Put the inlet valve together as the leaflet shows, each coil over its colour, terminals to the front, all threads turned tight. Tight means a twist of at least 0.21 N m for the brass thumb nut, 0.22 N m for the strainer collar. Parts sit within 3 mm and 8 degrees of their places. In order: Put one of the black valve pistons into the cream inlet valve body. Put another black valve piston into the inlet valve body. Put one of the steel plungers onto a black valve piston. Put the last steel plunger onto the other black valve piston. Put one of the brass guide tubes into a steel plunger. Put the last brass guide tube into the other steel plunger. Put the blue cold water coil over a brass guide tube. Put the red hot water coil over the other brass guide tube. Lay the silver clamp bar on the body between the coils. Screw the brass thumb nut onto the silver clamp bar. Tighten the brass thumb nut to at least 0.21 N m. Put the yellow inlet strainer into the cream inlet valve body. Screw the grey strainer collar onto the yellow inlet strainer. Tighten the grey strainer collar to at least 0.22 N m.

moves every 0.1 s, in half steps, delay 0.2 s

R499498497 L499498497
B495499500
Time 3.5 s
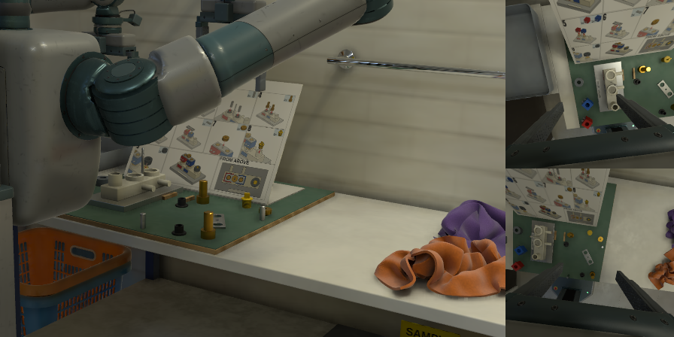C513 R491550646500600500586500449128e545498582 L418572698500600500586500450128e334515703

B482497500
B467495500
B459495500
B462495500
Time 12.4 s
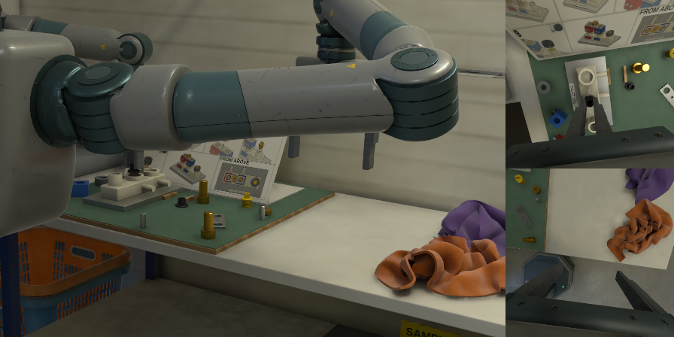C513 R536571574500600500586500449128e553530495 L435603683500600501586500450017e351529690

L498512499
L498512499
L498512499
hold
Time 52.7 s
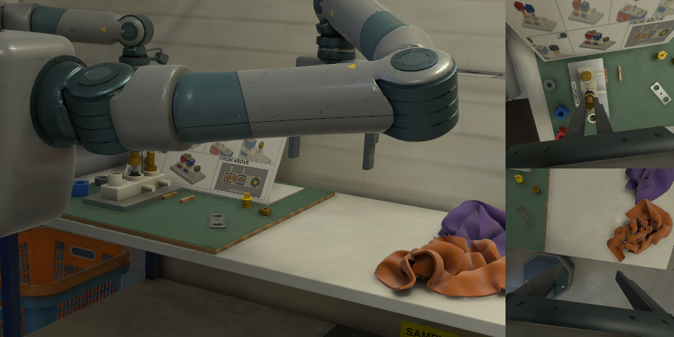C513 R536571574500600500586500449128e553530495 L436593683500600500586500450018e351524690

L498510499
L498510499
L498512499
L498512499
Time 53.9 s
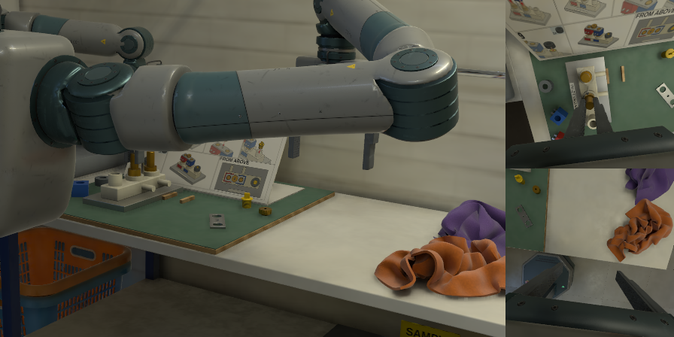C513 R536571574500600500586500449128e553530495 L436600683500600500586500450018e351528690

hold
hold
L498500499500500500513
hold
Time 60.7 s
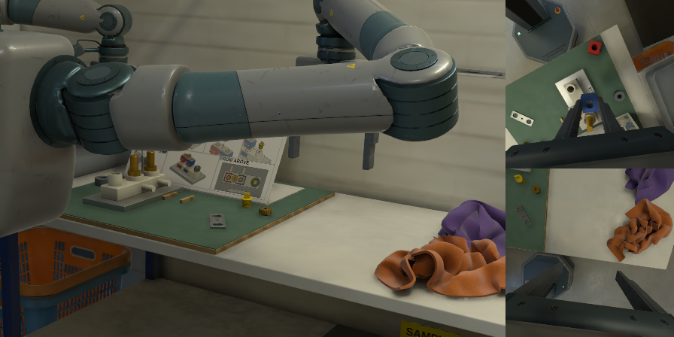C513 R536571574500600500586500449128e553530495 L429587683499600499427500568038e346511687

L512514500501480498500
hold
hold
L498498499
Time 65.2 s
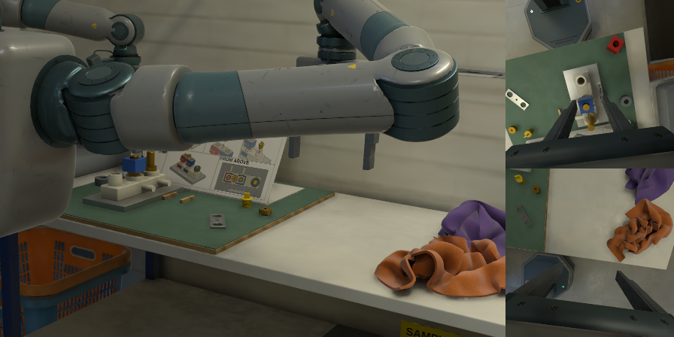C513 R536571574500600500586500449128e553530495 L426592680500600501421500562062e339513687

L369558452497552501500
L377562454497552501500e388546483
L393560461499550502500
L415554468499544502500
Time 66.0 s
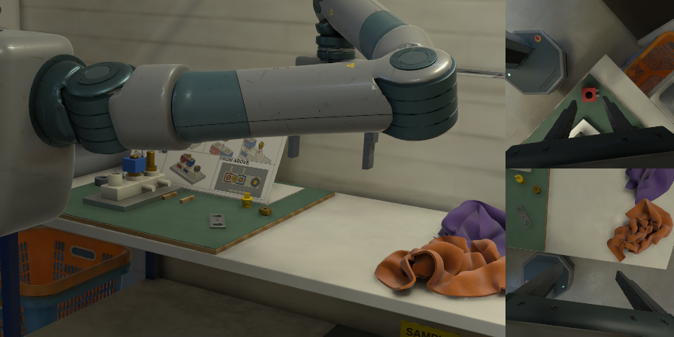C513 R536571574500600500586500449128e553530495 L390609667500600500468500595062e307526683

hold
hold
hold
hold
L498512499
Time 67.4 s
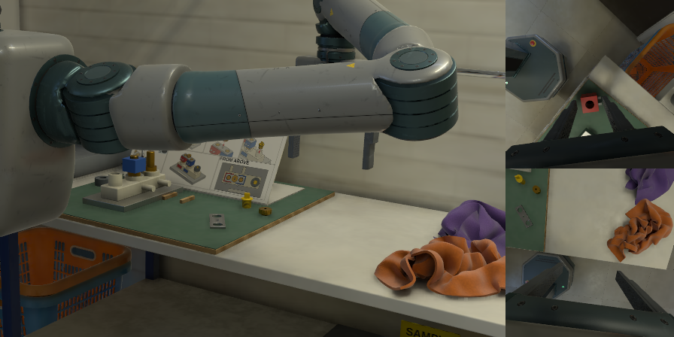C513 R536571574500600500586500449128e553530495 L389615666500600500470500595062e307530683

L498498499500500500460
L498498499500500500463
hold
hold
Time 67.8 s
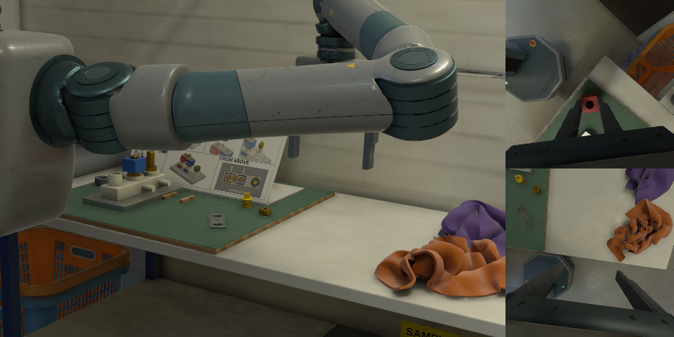C513 R536571574500600500586500449128e553530495 L389616667500600500470500595038e308530683

L500482500
L502464501500498500500
L512432507500492500500e506460497
L528406516500486500500e522444498
L557390529500474500500e550434505
L581390543500466500500e572434510
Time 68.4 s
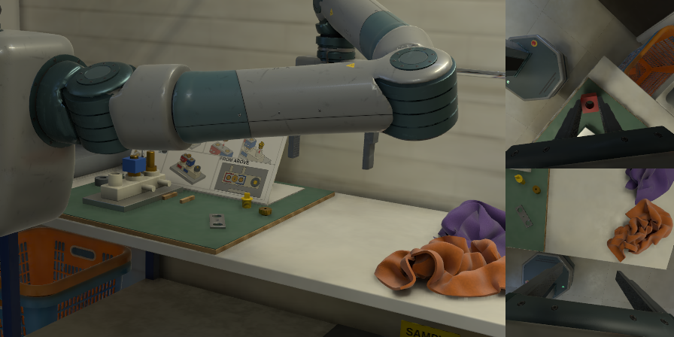C513 R536571574500600500586500449128e553530495 L390608667500600500468500595038e308525683

L602404555500460500500e597440515
L616418563500458500500e613448515
L625436568500456500500e623458514
L630450570501454498500e628468509
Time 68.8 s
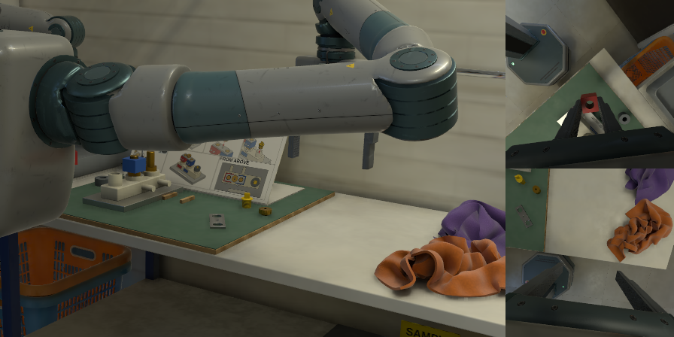C513 R536571574500600500586500449128e553530495 L404591675500600500449500586038e323514685

L633468574503454499500e631480507
L631486573503456499500e633492503
L613510563503460499500
L589530550504464497500
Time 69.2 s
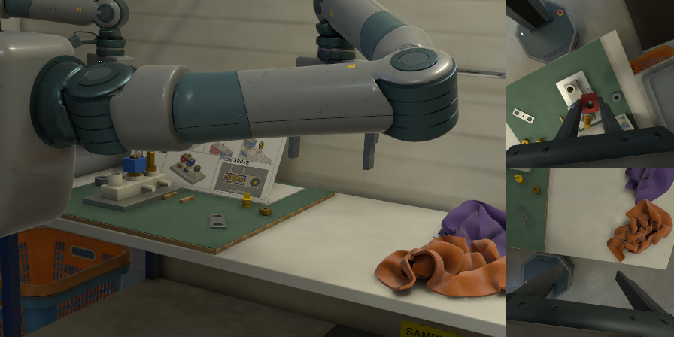C513 R536571574500600500586500449128e553530495 L427582688499600499428500569038e346509686

L553538532504472497500
L525534516504482497500
L506522506501490498500
hold
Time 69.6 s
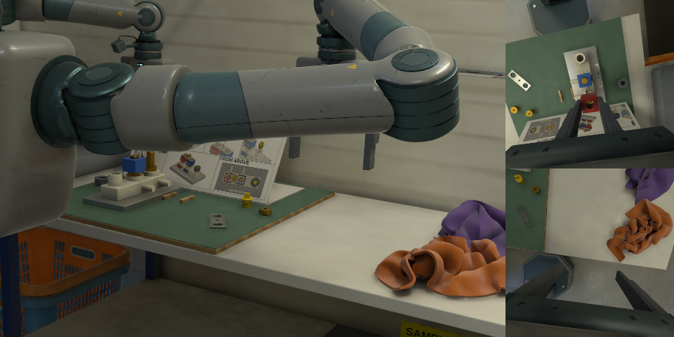C513 R536571574500600500586500449128e553530495 L443587696499600499415500553038e359512686

hold
hold
hold
L496500500
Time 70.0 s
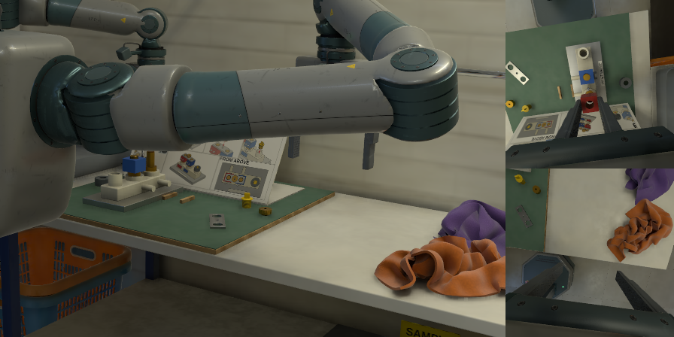C513 R536571574500600500586500449128e553530495 L443589696500600500414500550038e359513686

L496504500
L498506499
L498510499
L498510499
L498512499
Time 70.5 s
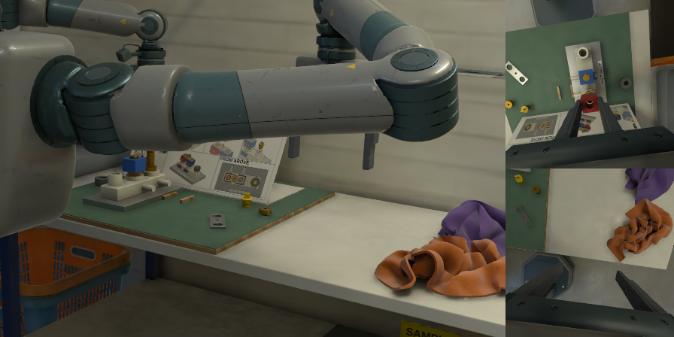C513 R536571574500600500586500449128e553530495 L443590696500600500414500550038e359514687

L498510499
L497510498
L497510498
L498510499
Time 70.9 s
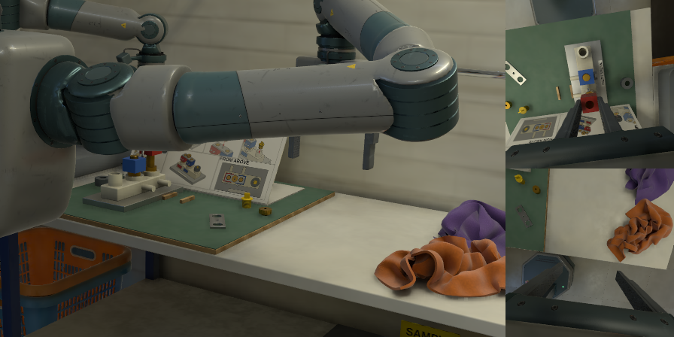C513 R536571574500600500586500449128e553530495 L443593696500600500414500550038e359515687

L497510501
L498510499
L498510499
L498510499
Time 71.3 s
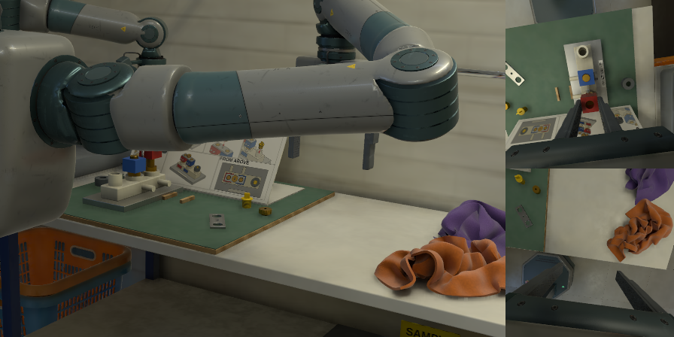C513 R536571574500600500586500449128e553530495 L443595696500600500414500550038e359516687

L497510501
L496512500
L497512498
L497512498
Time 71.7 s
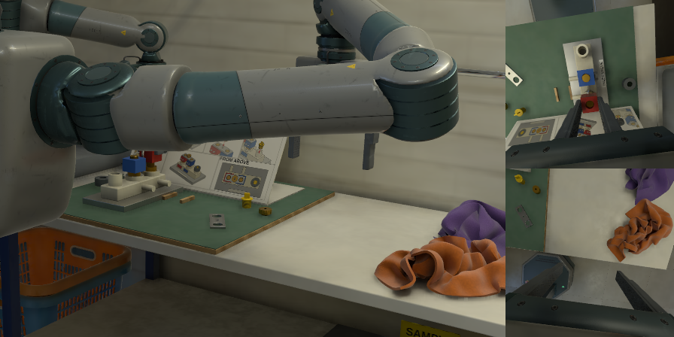C513 R536571574500600500586500449128e553530495 L443597696500600500414500550038e359517688

L498510499
L498510499
hold
hold
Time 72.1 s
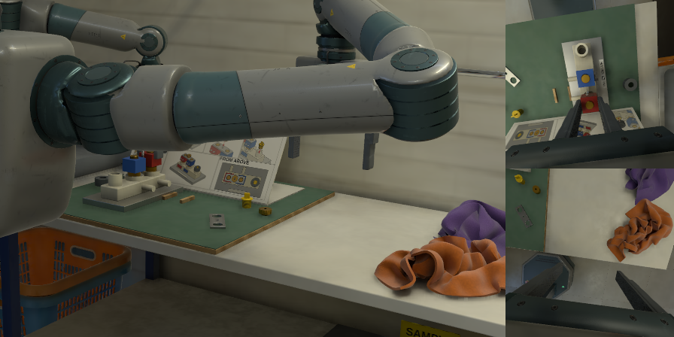C513 R536571574500600500586500449128e553530495 L443600696500600500414500550038e359518688

hold
hold
L498500499500500500513
hold
hold
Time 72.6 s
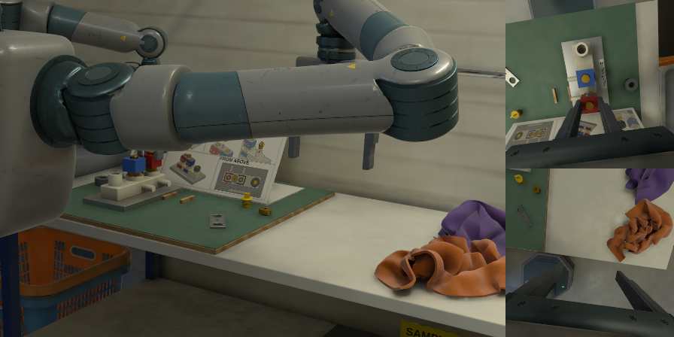C513 R536571574500600500586500449128e553530495 L443600696500600500414500550043e359519688

hold
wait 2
L498482499
L498464499500498500505
L501436494501494498500
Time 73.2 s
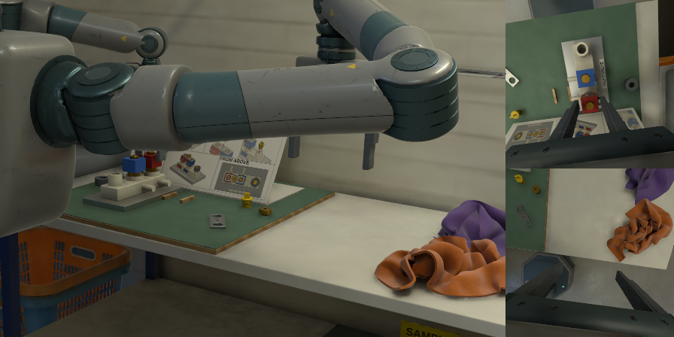C513 R536571574500600500586500449128e553530495 L443599696500600500414500550051e359518688

L510424483500490500500
L527438460500482500500
L549466433500476500500e554468482
L567504409500472500500e573482481
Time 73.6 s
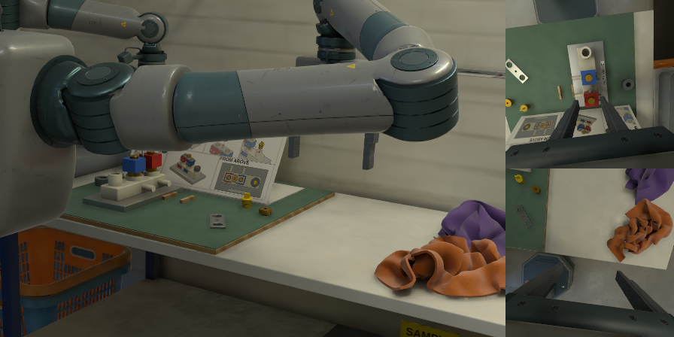C513 R536571574500600500586500449128e553530495 L446588692500600500410500544056e361513686

L580530394500470500500e590494479
L585550385500468500500e602508477
L585558385500468500500e607516473
L585562385498468499500e610520467
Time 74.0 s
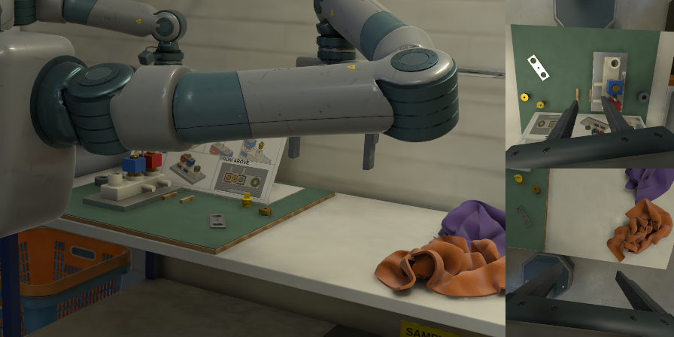C513 R536571574500600500586500449128e553530495 L460593674500600500404500526056e375510682

L585564385498468499500e610526463
L584568387499468497500
L579568391501470498500
L569562406501472498500
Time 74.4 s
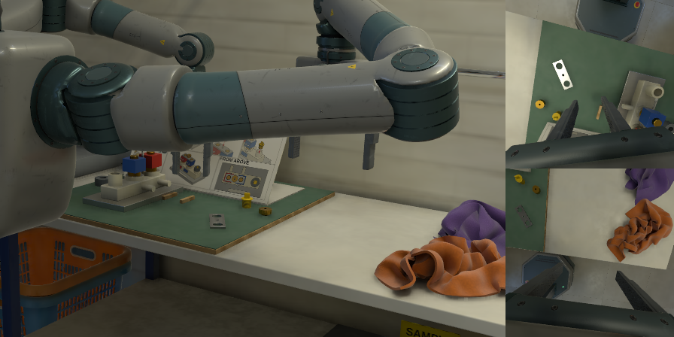C513 R536571574500600500586500449128e553530495 L475605654499600500400500507056e394514676

L557554422499476497500
L536542447499482497500
L521530471
L507516488500496500500
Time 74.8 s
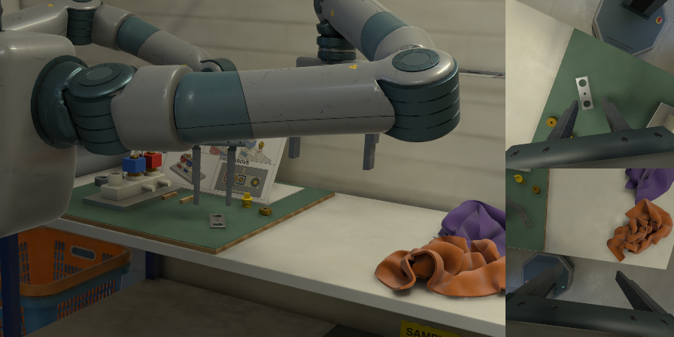C513 R536571574500600500586500449128e553530495 L485614642500600500400500494056e408519669

L500506496500498500500
hold
L498498499
hold
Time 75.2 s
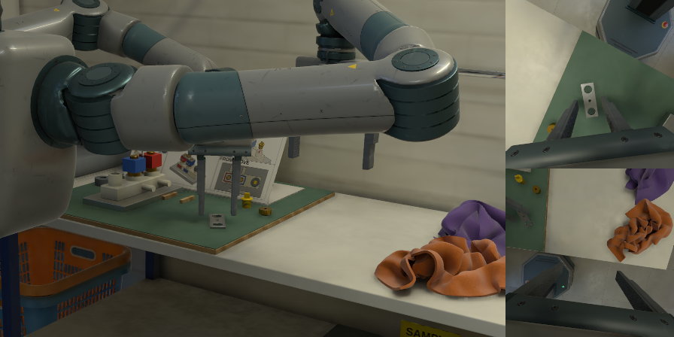C513 R536571574500600500586500449128e553530495 L486616641500600500400500492056e410520668

L498498499
L498502499
L496508500
L496510500
L496512500
L498510499
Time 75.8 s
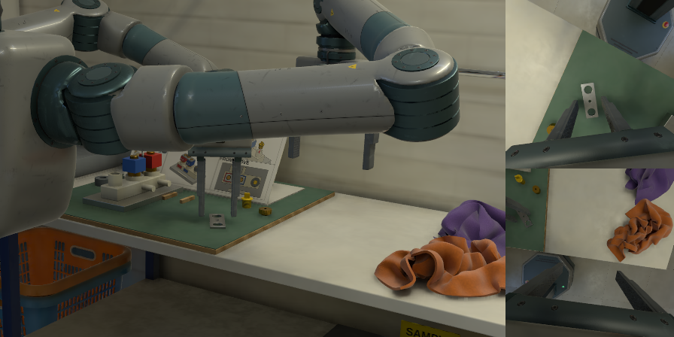C513 R536571574500600500586500449128e553530495 L486617641500600500400500492056e410521668

L498512499
L498512499
L498510499
L498506499
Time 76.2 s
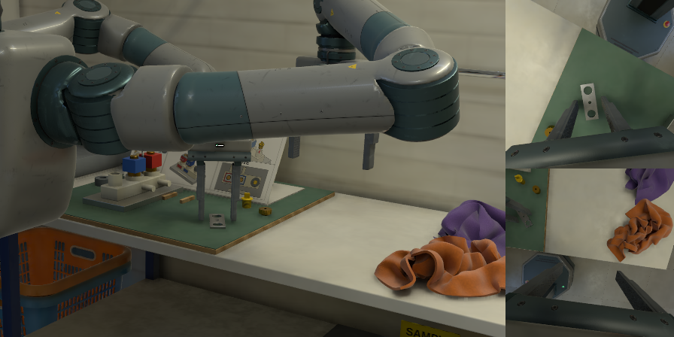C513 R536571574500600500586500449128e553530495 L486620641500600500400500492056e410523668

hold
hold
L497498501
L497496501500498500460
L497496501500498500460
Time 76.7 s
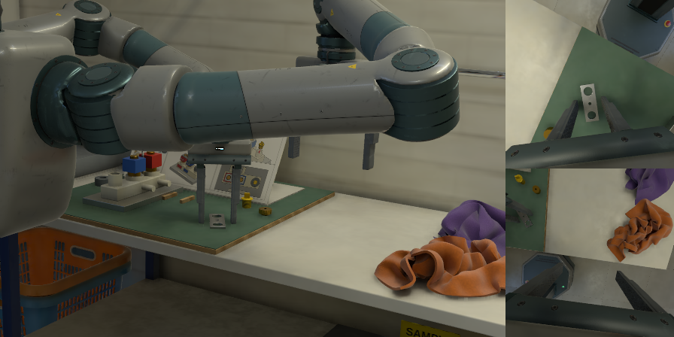C513 R536571574500600500586500449128e553530495 L486620641500600500400500492053e411523668

L498496499500500500462
L498498499
hold
hold
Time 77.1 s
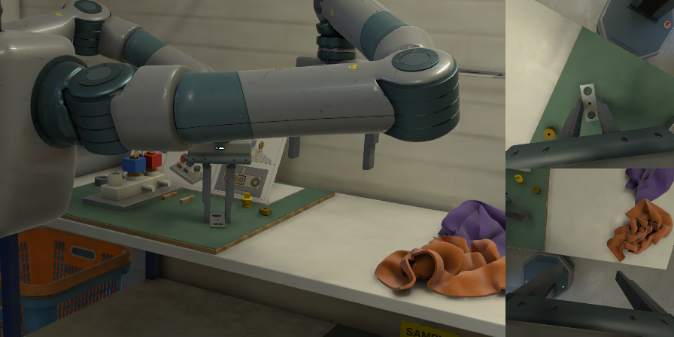C513 R536571574500600500586500449128e553530495 L486620641500600500400500492032e411523668

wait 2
L497482498
L495462502
L484428512500506500500
L471406527500512500500
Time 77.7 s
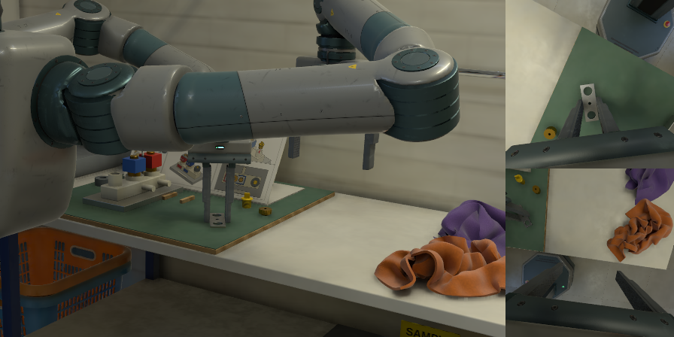C513 R536571574500600500586500449128e553530495 L486618641500600500400500492032e410522668

L447394553500522500500
L426398575500528500500
L409412593500534500500
L399426602500536500500
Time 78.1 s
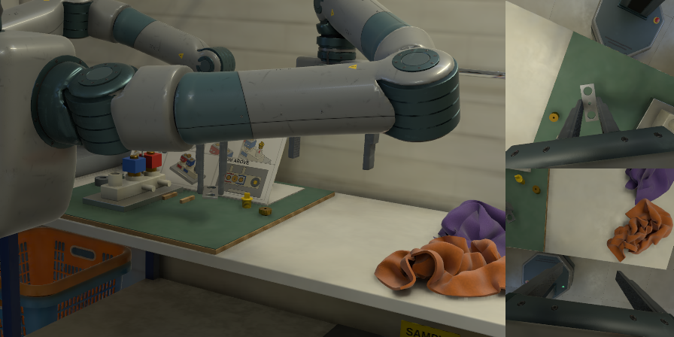C513 R536571574500600500586500449128e553530495 L478601649500600500400500503032e399512673

L394442608499538502500
L392454611499538502500e382492539
L391466613499536502500
L392476611500536500500
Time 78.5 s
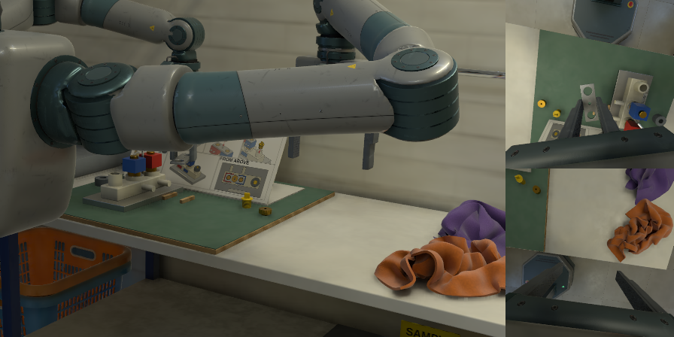C513 R536571574500600500586500449128e553530495 L461590667500600500403500525032e377509681

L400490600502534501500
L416500584502530501500
L441510556502522501500
L465512533500514500500
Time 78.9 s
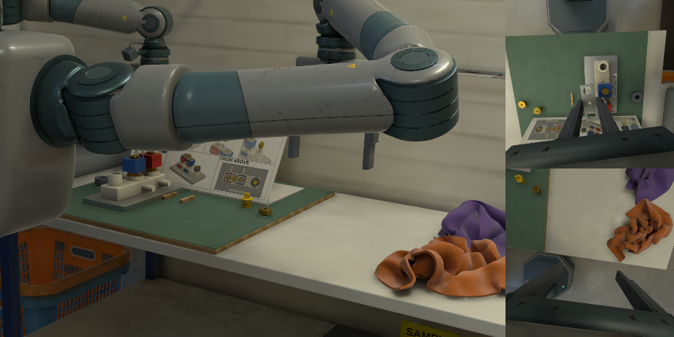C513 R536571574500600500586500449128e553530495 L442588687500600500411500546032e359511686

L482510515500508500500
hold
hold
hold
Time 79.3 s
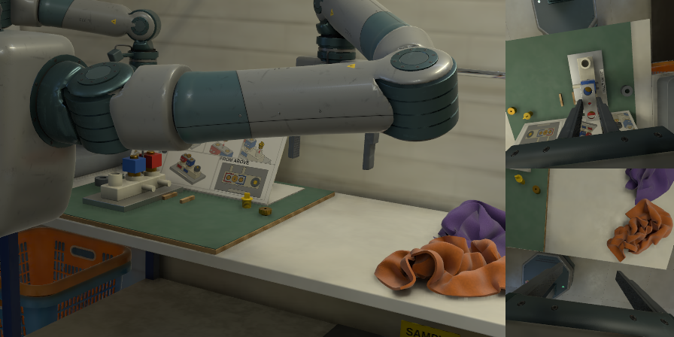C513 R536571574500600500586500449128e553530495 L439590690500600500414500550032e355513687

hold
L498500499
L498502499
L498508499
L498510499
L498512499
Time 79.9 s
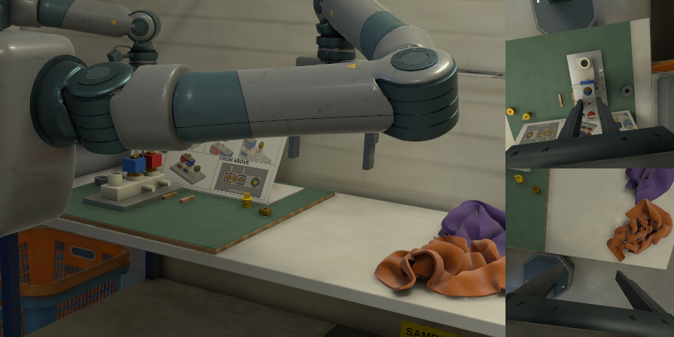C513 R536571574500600500586500449128e553530495 L439591690500600500414500550032e355514687

L498512499
L497512498
L497512498
L497512498
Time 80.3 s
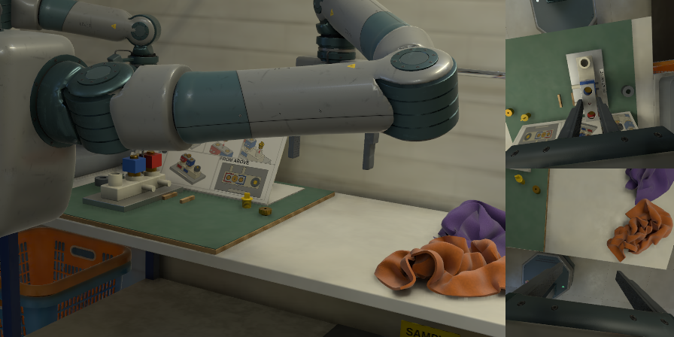C513 R536571574500600500586500449128e553530495 L440593690500600500414500550032e355515687

L498512499
L498512499
L498510499
L497506501
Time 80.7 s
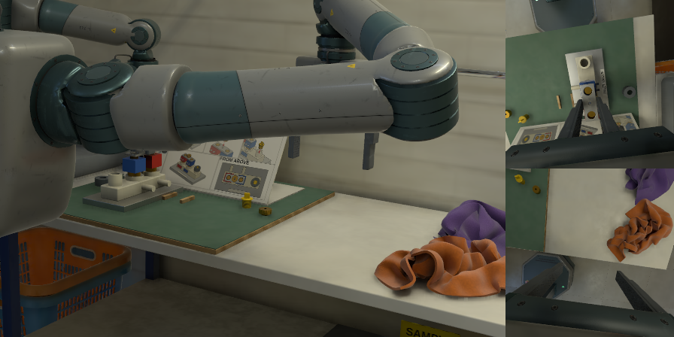C513 R536571574500600500586500449128e553530495 L440596690500600500414500550032e355516688

hold
hold
hold
L498500499500500500513
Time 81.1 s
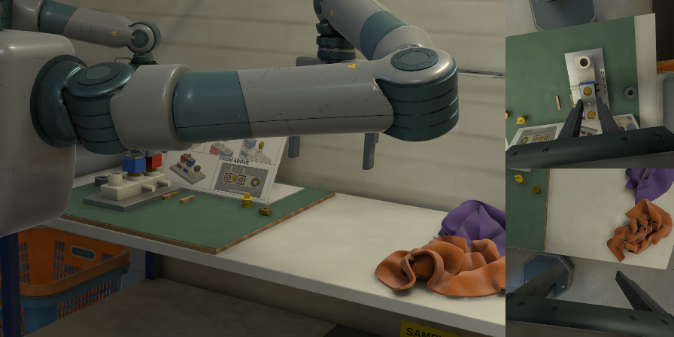C513 R536571574500600500586500449128e553530495 L440597690500600500414500550032e355517688

hold
hold
L497498498
hold
hold
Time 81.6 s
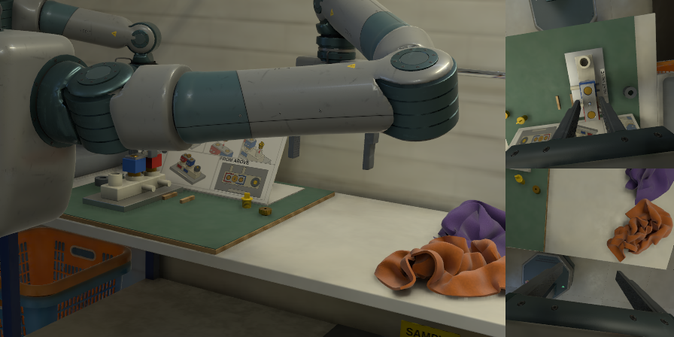C513 R536571574500600500586500449128e553530495 L440597690500600499414500550045e355517688

hold
L498482499
L501464498500496500506e506480494
L513446493500488500500e516464488
L529442484500474500500e536462486
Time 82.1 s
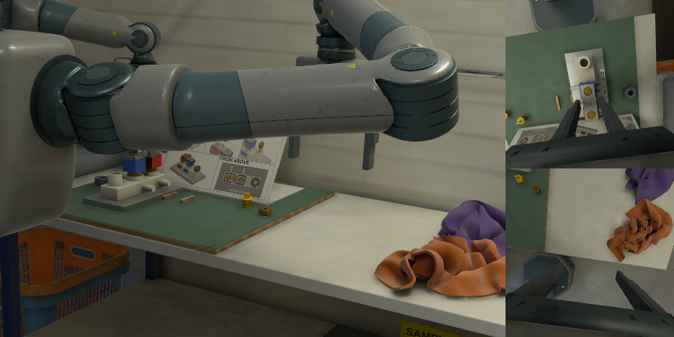C513 R536571574500600500586500449128e553530495 L440595690500600499413500550046e355515688

L563464469500456500500
L595490457500440500500
L621520444500428500500
L634536440500420500500
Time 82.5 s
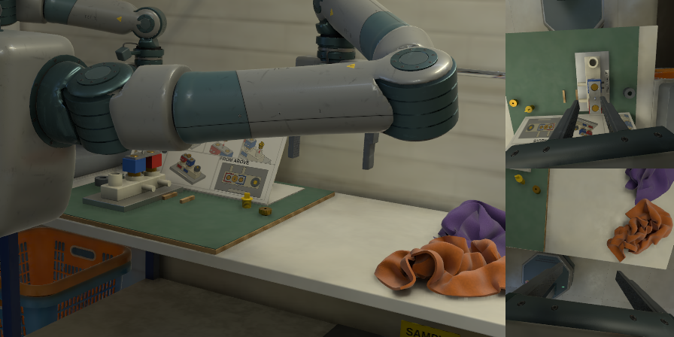C513 R536571574500600500586500449128e553530495 L449588685500600499404500529051e365510685

L636546436503418499500
L638550437501416498500
L636552436501416498500
L635554438501416498500
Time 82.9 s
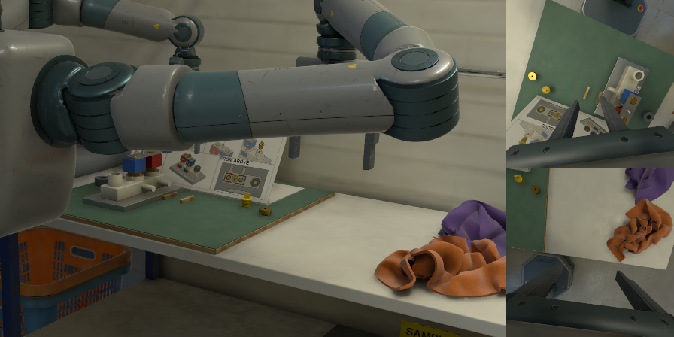C513 R536571574500600500586500449128e553530495 L470594676499600500401499487051e389512678

L635556438501416498500
L633556439501418498500
L617552446501426498500
L596546455502436497500
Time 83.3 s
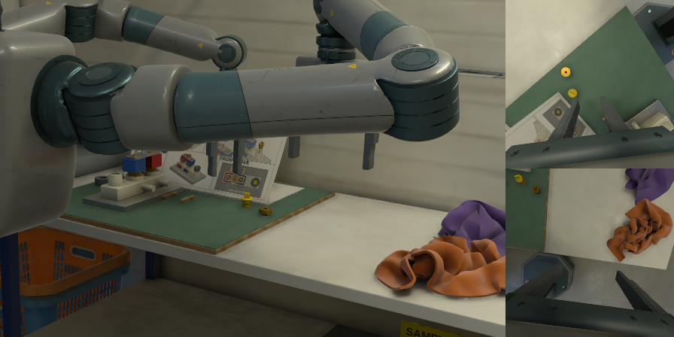C513 R536571574500600500586500449128e553530495 L497605664499600499424499435051e414520665

L562538471502454497500
L537528484502470497500
L515516494501486498500
hold
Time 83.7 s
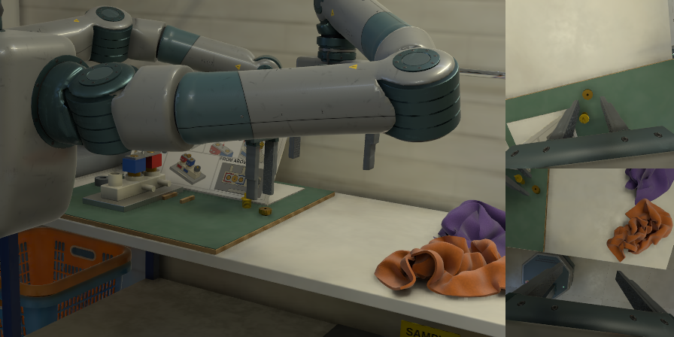C513 R536571574500600500586500449128e553530495 L510612658500600499446499416051e427528654

hold
hold
L497510501
L497522501
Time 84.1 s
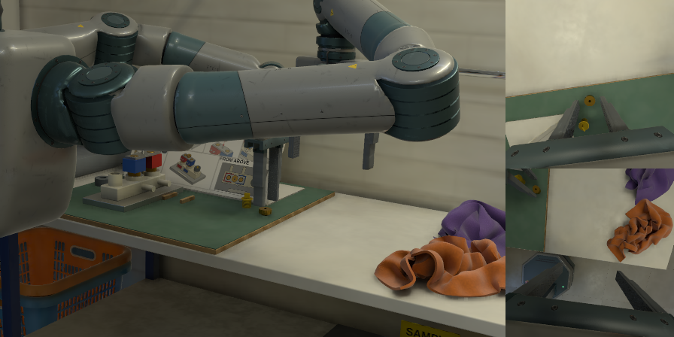C513 R536571574500600500586500449128e553530495 L511614658500600500450500414051e428528653

L497530498
L497528498
hold
L498506499
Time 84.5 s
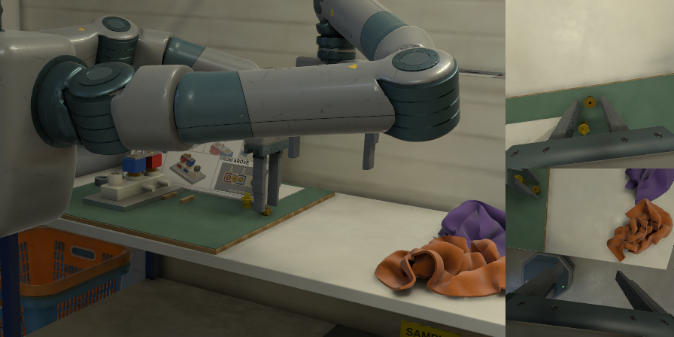C513 R536571574500600500586500449128e553530495 L511618658500600500449500414051e428531653

hold
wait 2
L496498500500500500460
L496498500500500500460
L496498500500500500460
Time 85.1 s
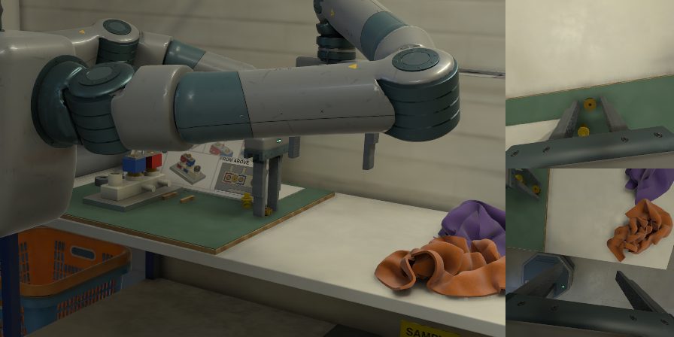C513 R536571574500600500586500449128e553530495 L511619658500600500449500414051e428532653

L498498499500500500490
L498498499500500500490
L498498499500500500490
hold
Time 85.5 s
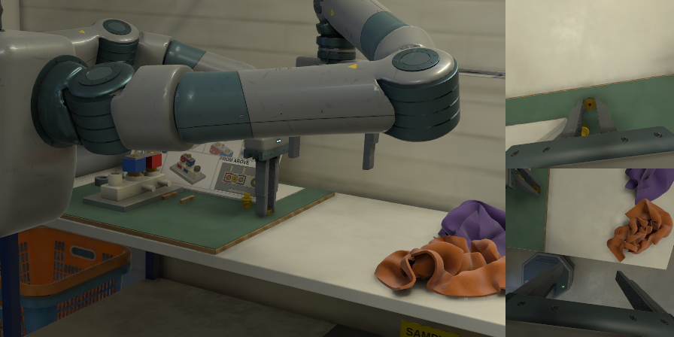C513 R536571574500600500586500449128e553530495 L511619658500600500449500414027e428532653

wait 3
L497482498
L493464501
L480434507501498498500
L462412515
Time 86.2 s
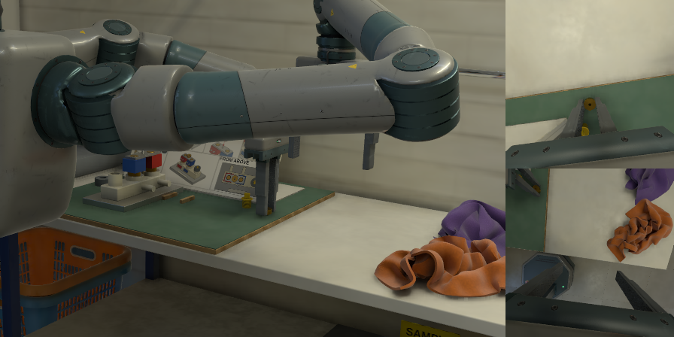C513 R536571574500600500586500449128e553530495 L511617658500600500449500414027e428531653

L432404528500494500500e437420543
L404408540499494502500
L380420550499492502500
L369434555499492502500
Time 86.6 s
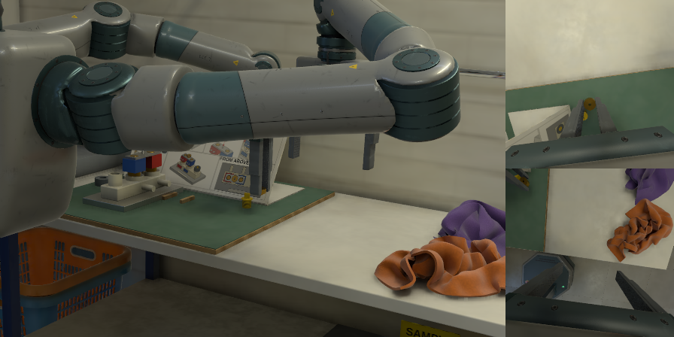C513 R536571574500600500586500449128e553530495 L502602662501600501452501412027e418517661

L362448558499490502500
L358458561499490502500
L357468560499490502500
L356474561499492502500
